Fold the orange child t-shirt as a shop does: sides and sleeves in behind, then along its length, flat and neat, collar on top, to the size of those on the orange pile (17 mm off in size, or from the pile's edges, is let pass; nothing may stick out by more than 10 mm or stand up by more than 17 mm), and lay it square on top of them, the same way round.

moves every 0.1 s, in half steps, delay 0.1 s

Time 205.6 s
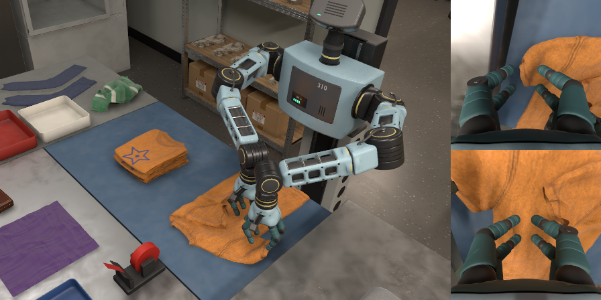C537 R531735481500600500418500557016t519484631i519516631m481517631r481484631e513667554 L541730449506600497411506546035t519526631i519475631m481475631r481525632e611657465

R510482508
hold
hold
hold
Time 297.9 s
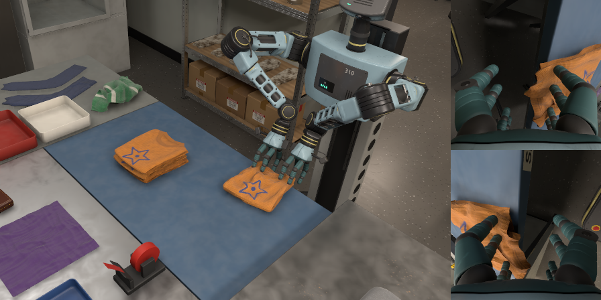C537 R552751554469585457552553567085t519449631i519551631m481550631r481449631e521655610 L575751539465585460447447434085t519550631i519450631m481450631r481550631e617651511

Lt500499501
hold
Rr500501500
hold
L501500502t500499500r500499500
R501502502t500502500 L501502502
R501504502 L501504502
hold
R501502502498502501500r500502501 Lr500498501
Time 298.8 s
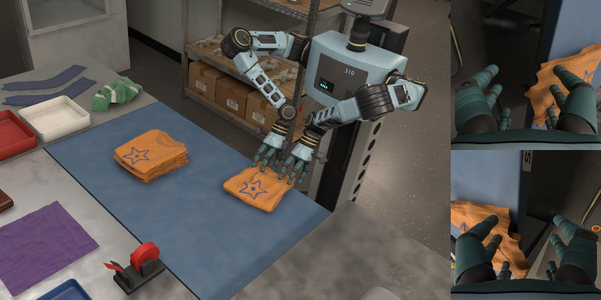C537 R552751554469585457552553567085t519450631i519551631m481550631r481450631e521655610 L575751539465585460447447434084t519550631i519450631m481450631r481551631e617651511

R501502502497502502500 L503502501499502503500
R505504504495504503500 L504504500498504504500
R507504507495504503500 L504504500494506506500t500499499
R511504510493506504500r500502500 L506504498494506506500
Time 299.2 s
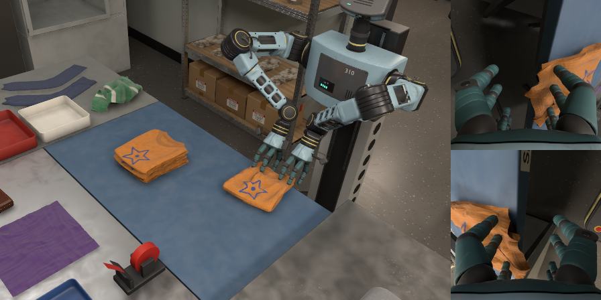C537 R552751554467583456552555565085t519450631i519551631m481550631r481450631e521656609 L575751539463584459447445435085t519550631i519450631m481450631r481551631e616651511

R513504513493506504500 L506504498493506504500r500497500e500512496
R514504510493508504500 L506504498493506504500e502518492
R512504511494508506500 L506504498494506506500e506524487
R513504509494506506500 L507504500494506506500t500498501
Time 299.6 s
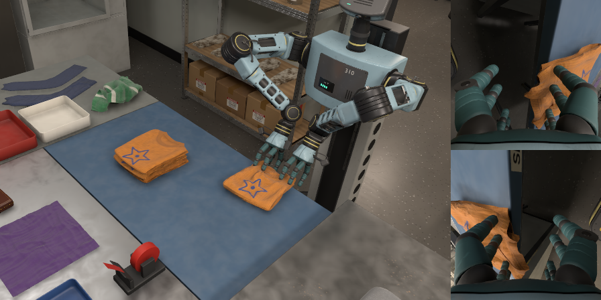C537 R554752556463581454553559561085t519450631i519551631m481550631r481450631e521659608 L576752539459581457447441439084t519550630i519450631m481450631r481550631e616653511

R511504510494506506500t499502500 L507504500494506506500
R511504510494506506500 L506504498493506507500
R511504510494506506500 L504504500493506507500
R510504508494506506500 L504504500494506506500
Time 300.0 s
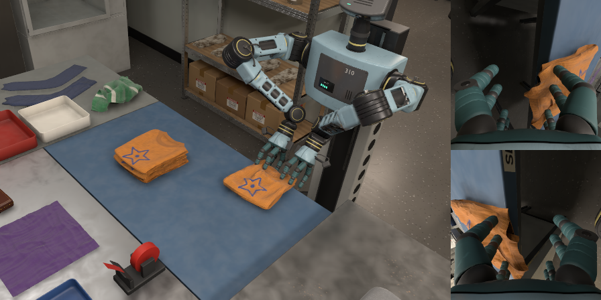C537 R555752557459578452553563557085t518450631i519551631m481550631r481450631e522662605 L577752538455578456447437444084t519550631i519450631m481450631r481550631e616656511

R509504506494506506500e512514481 L504504500496506505500
R509504506t501502500e511510484 L504502500496504505500
R506504506497504502500 L504502500
R505502504498502501500
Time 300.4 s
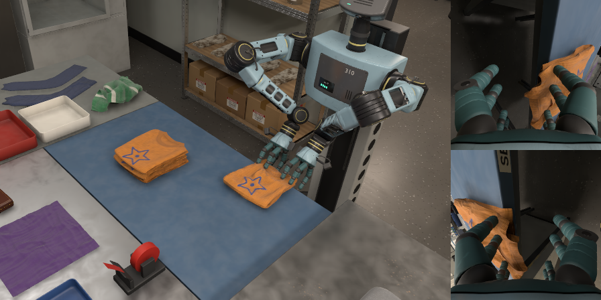C537 R557753558455575451553566553084t518450631i519551631m481550631r481450631e524664602 L577753538451575455447434447084t519550631i519450631m481450631r481550631e615657511

hold
Rt500502501r500501500
L500500500500500500500
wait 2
R500500500498500501500t500501500i500498500m500498500r500502500 L499500498497500502500i500502500m500502500r500498500
R499500498496500505500t500511500i500482500m500482500r500518500 L498500497495500503500t500490501i500515501m500516501r500484501
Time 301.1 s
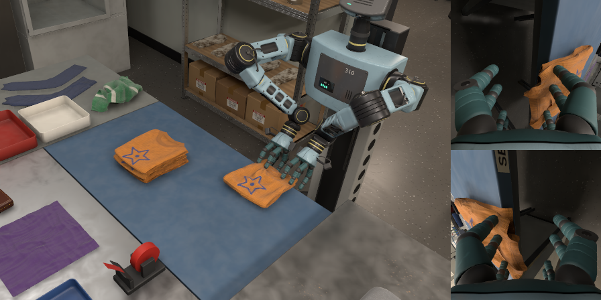C537 R557753558454574451553567552084t519450631i519551631m481550631r481450631e525665601 L577753538450574455447433448084t519550631i519450631m481450631r481550631e615657511

R496500498494500506500t500524498i500464496m500464496r500536496 L498500497494500506500t500477499i500534497m500534497r500467497
R495500496494500506500t500536494i500449486m500449486r500552486 L498500497494500506500t500466495i500549488m500549488r500450488
R495502496494500506500t500534492i500458484m500458484r500548484 L498502497494500506500t500466492i500544484m500543484r500452484
R495506496496500505500i500475488m500475488r500537486 L497506495495500503500t500473492
